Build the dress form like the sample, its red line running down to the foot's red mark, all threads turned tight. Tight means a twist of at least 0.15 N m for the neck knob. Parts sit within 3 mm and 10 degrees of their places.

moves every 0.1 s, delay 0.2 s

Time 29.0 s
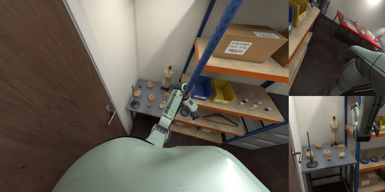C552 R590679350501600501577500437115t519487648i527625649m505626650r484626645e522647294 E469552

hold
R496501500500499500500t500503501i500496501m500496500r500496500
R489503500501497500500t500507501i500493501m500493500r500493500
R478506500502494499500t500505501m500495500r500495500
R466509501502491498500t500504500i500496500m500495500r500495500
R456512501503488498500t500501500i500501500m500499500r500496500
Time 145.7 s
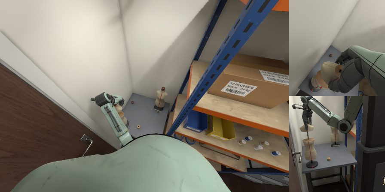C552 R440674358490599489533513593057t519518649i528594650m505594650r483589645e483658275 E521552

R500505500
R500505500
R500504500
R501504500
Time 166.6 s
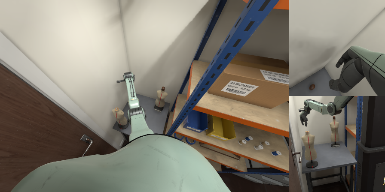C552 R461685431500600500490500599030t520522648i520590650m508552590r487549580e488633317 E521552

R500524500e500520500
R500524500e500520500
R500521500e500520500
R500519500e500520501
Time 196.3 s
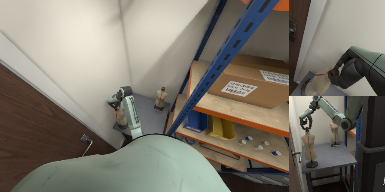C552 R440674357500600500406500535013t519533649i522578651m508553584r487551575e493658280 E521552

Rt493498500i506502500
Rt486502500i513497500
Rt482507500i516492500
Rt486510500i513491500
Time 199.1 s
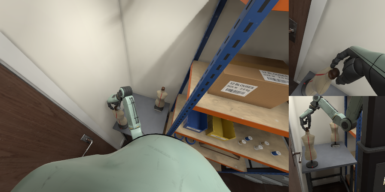C552 R440674357500600500406500535003t501541649i539572650m508553584r487551575e493659280 E521552

Rt511505500i495493498
Rt512505499i494493497
Rt512505499i492493497
Rt513506498i492493497
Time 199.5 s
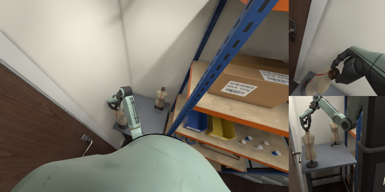C552 R440674357500600500406500535003t504541649i536572651m508553584r487551575e493658280 E521552

Rt513508498i492492497
Rt513510497i493491497
Rt511511497i494489497
Rt509512497i497489497
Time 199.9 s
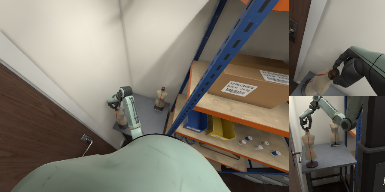C552 R440674357500600500406500535011t512535649i528577651m508553584r487551575e493658280 E521552

Rt503497499i498502499
Rt501495499i500505499
Rt498495500i502504500
Rt491498500i508501500
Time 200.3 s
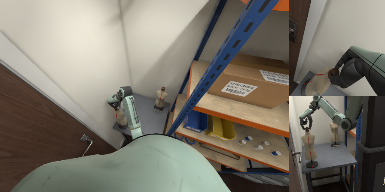C552 R440674357500600500406500535014t520533649i521580651m508553584r487551575e493658280 E521552

Rt484504500i514496500
Rt482509500i516492500
Rt488510500i511491500
Rt498510500i503491500
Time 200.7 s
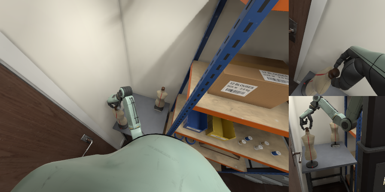C552 R440674357500600500406500535018t512530649i529582651m508553584r487551575e493659280 E521552

Rt506511499i496489498
Rt509512499i493488497
Rt510506500i495492498
Ri494493498
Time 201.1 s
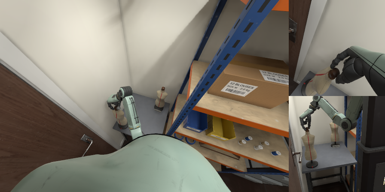C552 R440674357500600500406500535002t502541649i538571651m508553584r487551575e493659280 E521552

Rt511505499i494493497
Rt512506499i493493497
Rt512506498i492493497
Rt513507497i492492496
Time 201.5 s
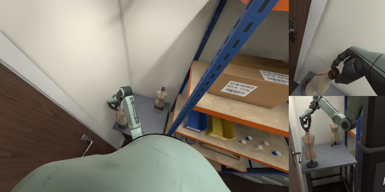C552 R440674357500600500406500535005t505540649i535573651m508553584r487551575e493658280 E521552

Rt513509497i493491497
Rt512510497i494490497
Ri496489497
Rt503499500i496501500
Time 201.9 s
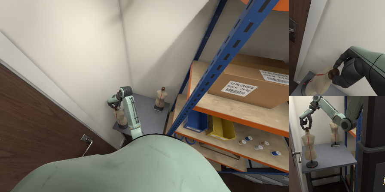C552 R440674357500600500406500535012t514534649i526578651m508553584r487551575e493658280 E521552

Rt501496500i498504500
Rt500495500i500504500
Rt495497500i505502500
Rt488502500i513498500
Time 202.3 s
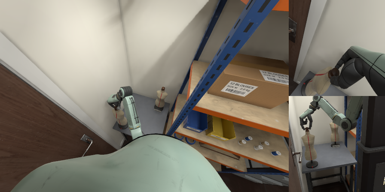C552 R440674357500600500406500535016t519532649i520581651m508553584r487551575e493659280 E521552

Rt483507500i517494500
Rt485509499i515492499
Rt493510499i506491499
Rt503511499i498490498
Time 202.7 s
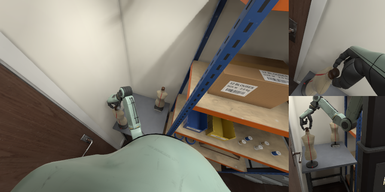C552 R440674357500600500406500535016t508532650i533580651m508553584r487551575e493659280 E521552

R500500500t508512500i493488498
Rt510507500
Rt510506500i495492498
Rt510505499i494493497
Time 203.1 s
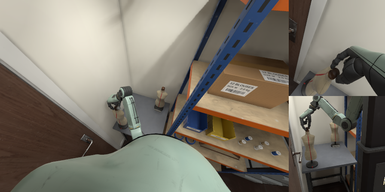C552 R440674357500600500406500535001t503542649i538571650m508553584r487551575e493659280 E521552

Rt511506499i493493497
Rt512506498i492493497
Rt513507498i492493497
Rt514508498i493492497
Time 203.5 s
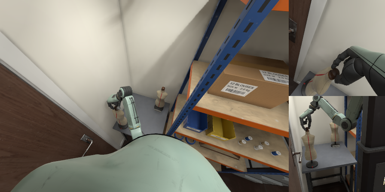C552 R440674357500600500406500535006t506539649i534574651m508553584r487551575e493658280 E521552

Rt513510497i494490497
Rt510511497i495489497
Rt504499499i495501499
Rt502497500i498503500
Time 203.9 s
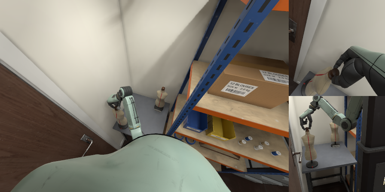C552 R440674357500600500406500535013t516534649i525578651m508553584r487551575e493658280 E521552

Rt501495500i500505500
Rt497497500i503503500
Rt490500500i510500500
Rt483505500i515495500
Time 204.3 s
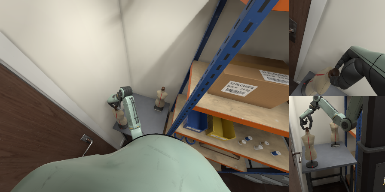C552 R440674357500600500406500535017t520531649i520582651m508553584r487551575e493659280 E521552

Rt483509500i516492500
Rt490509499i510491499
Rt500510499i501490499
R500500500t507512499i495489498
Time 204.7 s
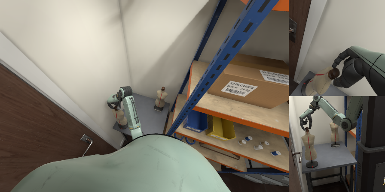C552 R440674357500600500406500535014t504533650i536579651m508553584r487551575e493659280 E521552

Rt509511499i493489497
Rt510506500i495492498
Ri494493498
Rt511505499i494493497
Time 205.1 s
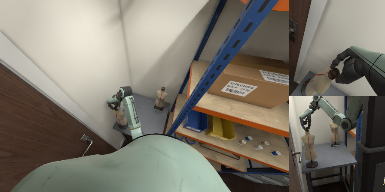C552 R440674357500600500406500535001t503542649i537571650m508553584r487551575e493659280 E521552

Rt512506499i493493497
Rt513507498i492493497
Rt514508498i492492497
Rt513509497i492491497
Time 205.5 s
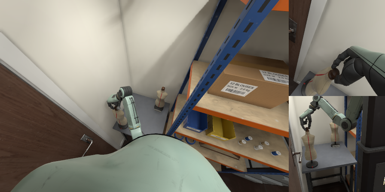C552 R440674357500600500406500535007t507538649i533574651m508553584r487551575e493658280 E521552

Rt511511497i494490497
Rt509512497
Rt503499500i498502500
Rt501496500i499505500
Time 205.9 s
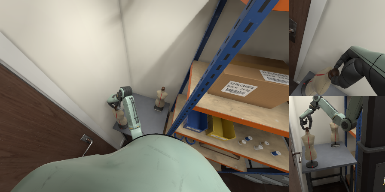C552 R440674357500600500406500535013t517534649i523578651m508553584r487551575e493658280 E521552

Rt500495499i501504499
Rt494498499i507502499
Rt486502500i513497500
Rt482508500i516493500
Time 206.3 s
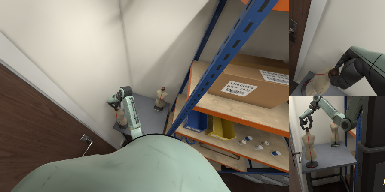C552 R440674357500600500406500535018t520530649i521582651m508553584r487551575e493659280 E521552

Rt486510500i512491500
Rt496510500i505491500
Rt504511500i497490499
Rt509512499i493488497
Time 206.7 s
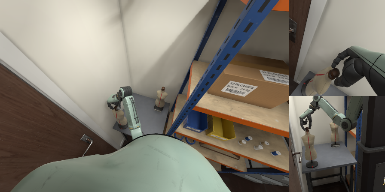C552 R440674357500600500406500535010t501535649i538577650m508553584r487551575e493659280 E521552

Rt510507500i494492498
hold
Rt511505499i495493497
Rt512506499i494493497
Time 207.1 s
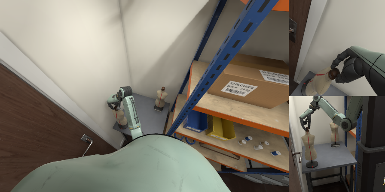C552 R440674357500600500406500535002t503542649i536571651m508553584r487551575e493659280 E521552

Rt513506498i492493497
Rt513507498i491493497
Rt513509497i492491497
Rt512510497i494490497
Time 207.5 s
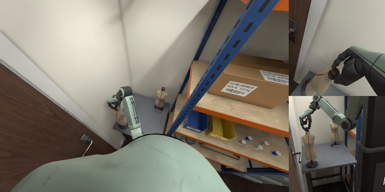C552 R440674357500600500406500535008t508537650i532575651m508553584r487551575e493658280 E521552

Rt510512497i496489497
Rt504500499i497501499
Rt501497499i498504499
Rt500496500i499505500
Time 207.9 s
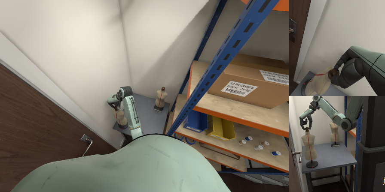C552 R440674357500600500406500535013t519533650i522578651m508553584r487551575e493658280 E521552

Rt496497500i504503500
Rt489500500i511499500
Rt483505500i516494500
Rt484509500i516491500
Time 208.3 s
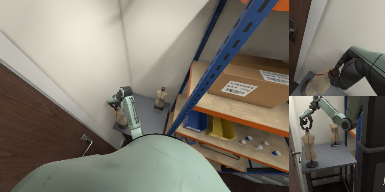C552 R440674357500600500406500535019t519530649i521583651m508553584r487551575e493659280 E521552

Rt491510500i508491500
Rt502511499i500490499
Rt509512499i494489498
Rt509511499i493489497
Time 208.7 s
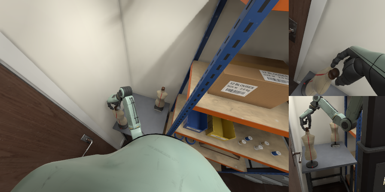C552 R440674357500600500406500535008t500537649i540575651m508553584r487551575e493659280 E521552

Rt510506500i495493498
Ri494493497
Rt512505499i494494497
Rt512506498i492493497
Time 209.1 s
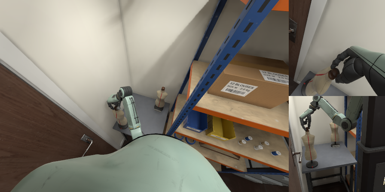C552 R440674357500600500406500535002t503541649i537571651m508553584r487551575e493659280 E521552

Rt513507498i492493497
Rt513508497i492492497
Rt512510497i493491497
Rt511511497i495490497
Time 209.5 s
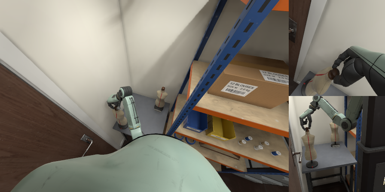C552 R440674357500600500406500535010t510536649i530576651m508553584r487551575e493658280 E521552

Ri497489497
Rt503498500i498502500
Rt501495499i499505500
Rt498496499i502504500
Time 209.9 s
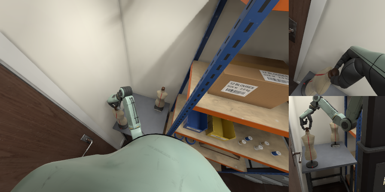C552 R440674357500600500406500535013t519533649i521579651m508553584r487551575e493658280 E521552

Rt492498500i508501500
Rt485504500i515497500
Rt483508500i517492500
Rt488510500i512491500
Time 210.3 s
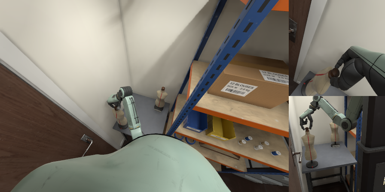C552 R440674357500600500406500535020t517529649i523583651m508553584r487551575e493659280 E521552

R500500500t497510500i503491499
Rt505512500i495489498
Rt509512499i492488497
Rt510507500i494492498
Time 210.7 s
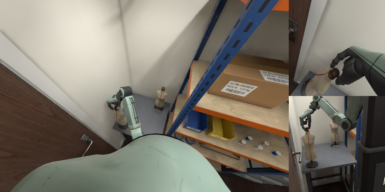C552 R440674357500600500406500535005t500539649i540573651m508553584r487551575e493659280 E521552

Rt510506499i495493497
Rt511505499i494493497
Rt512506498i493493497
Rt513507498i493493497
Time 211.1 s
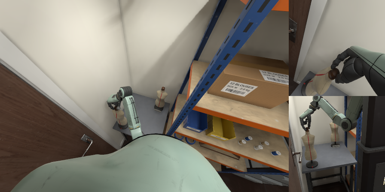C552 R440674357500600500406500535003t504541649i536572651m508553584r487551575e493659280 E521552

Rt513508498i492492497
Rt513510497i493491497
Rt512511497i494490497
Ri496489497
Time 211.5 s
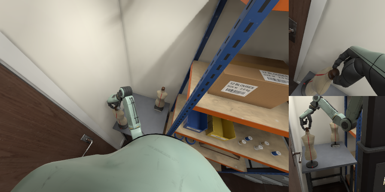C552 R440674357500600500406500535011t511535649i529577651m508553584r487551575e493658280 E521552

Rt503499500i496502500
Rt501496499i498505500
Rt500496499i500505500
Rt495497500i506502500
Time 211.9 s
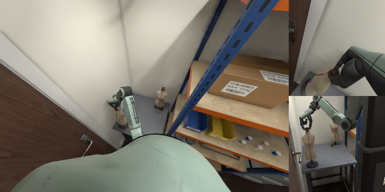C552 R440674357500600500406500535014t520533650i520579651m508553584r487551575e493658280 E521552

Rt487501500i512498500
Rt483507500i517493500
Rt484510500i514491500
Rt493510500i506491499
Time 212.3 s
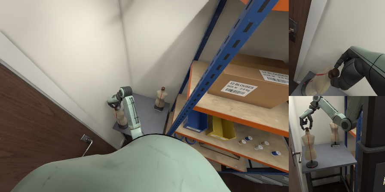C552 R440674357500600500406500535020t514529649i526582651m508553584r487551575e493659280 E521552

Rt503511499i498490498
Rt510512499i494489497
Rt511507500
Ri495493498
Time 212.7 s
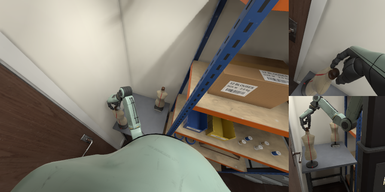C552 R440674357500600500406500535002t501541649i538572650m508553584r487551575e493659280 E521552

Rt510505500i494493498
Rt511505498i493493497
Rt512506498i492493497
Rt513507498i492493497
